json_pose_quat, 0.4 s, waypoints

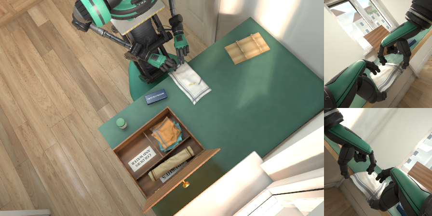R 298 -15 831, 53 26 -81, 71 38 59, 58, tips 15 10 124, 24 84 126, 6 83 125, -10 40 66, -21 39 60. L 289 66 830, 53 -25 -81, -72 37 -59, 58, tips 15 -10 124, 24 -83 126, 6 -83 126, -10 -40 66, -22 -39 59. Base. Camera 960 -348 2203, -34 11 -93, 58 81 -12
{"right": {"position": [0.298, -0.015, 0.831], "rotation": [0.167, 0.491, 0.813, 0.264], "gripper": 0.058, "thumb": [0.015, 0.010, 0.124], "index": [0.024, 0.084, 0.126], "middle": [0.006, 0.083, 0.125], "ring": [-0.010, 0.040, 0.066], "little": [-0.021, 0.039, 0.060]}, "left": {"position": [0.289, 0.066, 0.830], "rotation": [0.168, -0.497, 0.811, -0.258], "gripper": 0.058, "thumb": [0.015, -0.010, 0.124], "index": [0.024, -0.083, 0.126], "middle": [0.006, -0.083, 0.126], "ring": [-0.010, -0.040, 0.066], "little": [-0.022, -0.039, 0.059]}, "base": [0.000, 0.000, 0.000]}

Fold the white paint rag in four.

{"right": {"position": [0.307, -0.014, 0.801], "gripper": 0.067, "thumb": [0.015, 0.006, 0.124], "index": [0.024, 0.088, 0.126], "middle": [0.006, 0.088, 0.125], "ring": [-0.010, 0.040, 0.065], "little": [-0.021, 0.039, 0.059]}, "left": {"position": [0.296, 0.066, 0.801], "gripper": 0.067, "thumb": [0.015, -0.006, 0.124], "index": [0.024, -0.088, 0.126], "middle": [0.006, -0.088, 0.126], "ring": [-0.010, -0.040, 0.065], "little": [-0.021, -0.040, 0.058]}}
